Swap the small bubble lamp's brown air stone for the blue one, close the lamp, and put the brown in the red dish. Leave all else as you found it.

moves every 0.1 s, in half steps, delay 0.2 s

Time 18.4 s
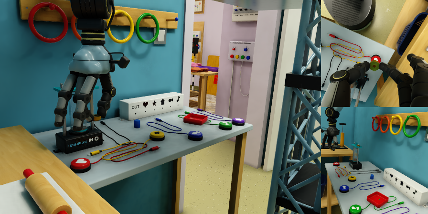C514 R454553419500600499462499408022t500476675i530595676m500521677r470595676e464387483

R497598503498460501500
R492596509500472500500
R492588509501482502500
R496570506501490502500e485552473
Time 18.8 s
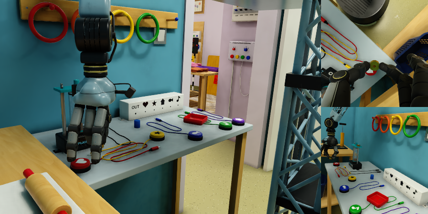C514 R454574419501600499490499400022t500476675i530595676m500521677r470595676e458404478

R499550503e488528462
R500530500e491510461
R500516500e494502468
R499510503e496498474
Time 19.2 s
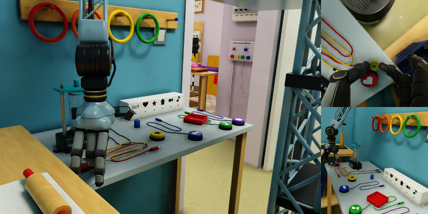C514 R454586420500600499495499400022t500476675i530595676m500521677r470595676e455412471

R498506501e497496478
Re499498484
hold
hold
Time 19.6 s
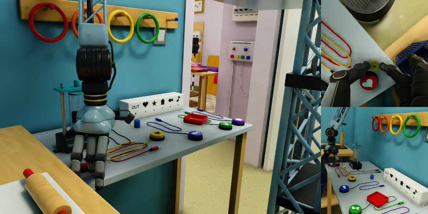C514 R453587420500600499495499400022t500476675i530595676m500522677r470595676e454411467

hold
Rt500509497m500486495e499498490
R500500500t500503499m500496499e498492482
Rt500499500m500501500e499494490
hold
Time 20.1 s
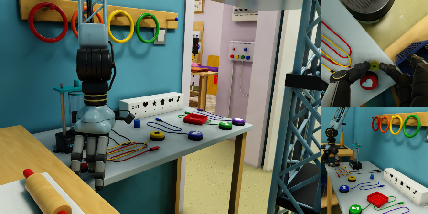C514 R453587420500600499495499400022t500476675i530595676m500522678r470595676e454410464

Rt500499500
Rt500498500m500500499
Rt500496500m500502500
Rt500491500i500511494m500508500r500511494
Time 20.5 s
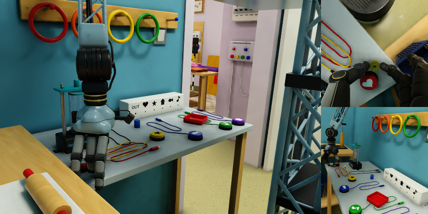C514 R453587420500600499495499400026t500474675i530595676m500524678r470595676e454410464

Rt500488500i500520489m500510500r500520489
Rt500488500i500520489m500507500r500520489
Rt500490500i500515490r500515490
R501498502t500496500i500512491m500502500r500512491e501496496
R501488502t500497500i500509492m500505500r500509492e501482485
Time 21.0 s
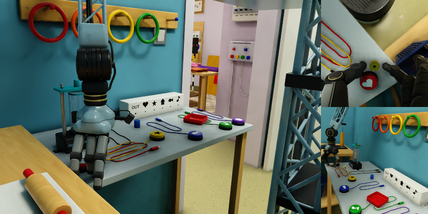C514 R453587420500600499495499400046t500463675i530613666m500533678r470613666e454410464

R503476503498502501500t500495500i500507494m500508500r500507494e504464473
R512460511498506501500m500508500e508444466
R523446524498512501500e513434489
R528432535498528501500e521436550
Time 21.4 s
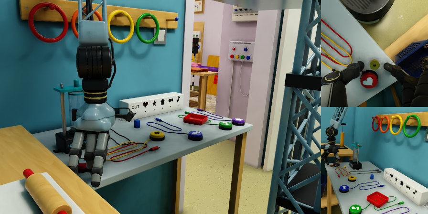C514 R454584420500600498494498400056t500459675i530623658m500538678r470623658e455404460

R533428542494544500500e529444594
R531430544492556501500t500499501e533444594
R526436540492560502500e534446579
R522442535493564504500e535452575
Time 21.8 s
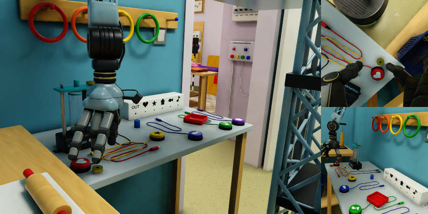C514 R460570428498600495470495405062t500456675i530624657m500542678r470624657e460391475

R518446536493566504500e538458570
R516448535491566505500e538462565
R513448534492568507500e539464561
R511450532494570508500
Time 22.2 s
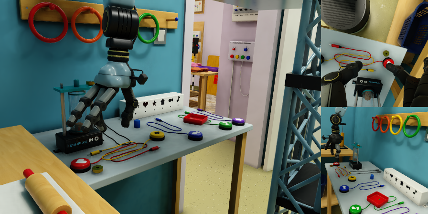C514 R464557435492599492431489429063t500455676i530624657m500542678r470624657e468382490

R505450534497570509500
R501450535497572509500
R497450535497572511500e546496576
R491452537499572511500e540494558
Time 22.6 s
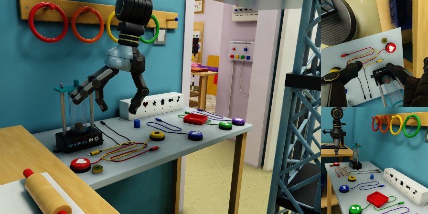C514 R465547442482598495406481472063t500455676i530624657m500542678r470624657e478378506

R485452537501570510500e532488540
R475454538503570510500e524484522
R464458537503568510500e518482509
R447466536505564509500e507484496
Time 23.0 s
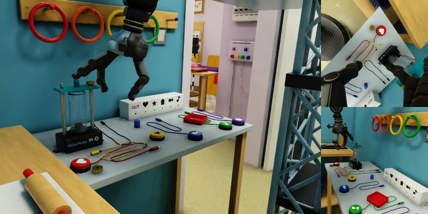C514 R462536450475597506406474522063t500455676i530624657m500542678r470624657e485375515

R433474534507560508500e496492487
R425490529506550506500
R425504522504536505500
R442516515503522503500
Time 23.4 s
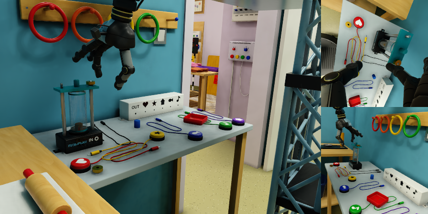C514 R451529458475595521428468561063t500455676i530624657m500542678r470624657e485373514

R463520508503510501500
R482514502
R494508500
hold
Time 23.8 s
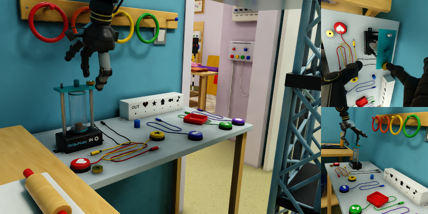C514 R440533461478594526438466570063t500455676i530624657m500542678r470624657e482377512

hold
hold
R504512492
R508524485
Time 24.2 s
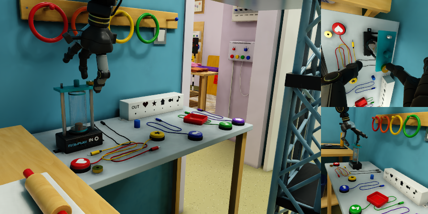C514 R440533461477594526437466570063t500455676i530624657m500542678r470624657e481378512

R506526487
R506516498
R516508510e503512516
R524502515
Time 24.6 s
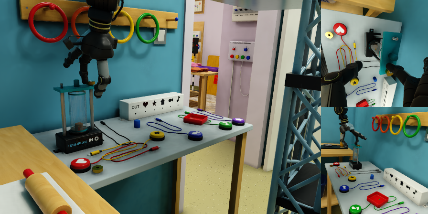C514 R441538459477594526437466570063t500455676i530624657m500542678r470624657e479382511

R528500520
R532500527m500502501
R525502538m500506502
R511502547m500508502
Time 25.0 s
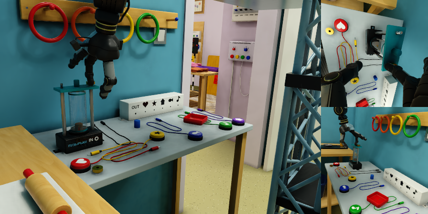C514 R446538462477594526437465569058t500455676i530624657m500537677r470624657e481382514

R490504547m500510502
R471502541m500513502
R459502511m500514502e501502504
R460500481m500510501
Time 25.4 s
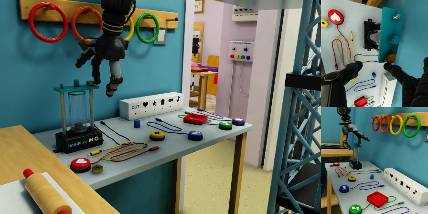C514 R447538470477594526437465570058t500455676i530624657m500537678r470624657e484381518

R474500458m500501500
R485500448500500500500m500496499
R508500447m500492499
R528500457m500488499
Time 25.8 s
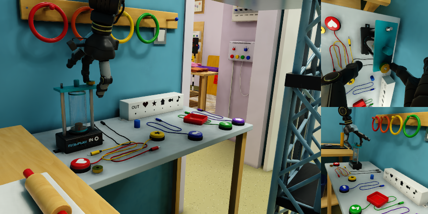C514 R439538465477594526438466570075t500455676i530624657m500553679r470624657e481382514

R542500488m500486498e502502506
R545500521m500487498e517498526
R532500546m500493499
R512500555m500498500
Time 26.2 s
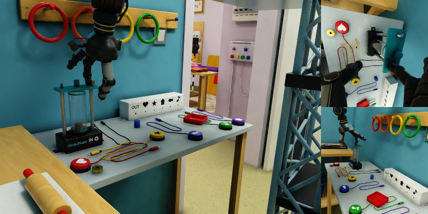C514 R445538460477594526437465570063t500455676i530624657m500541678r470624657e479383512

R491500549m500503501
R474502542m500508502
R463502514m500512503
R457502485m500516503e487506487
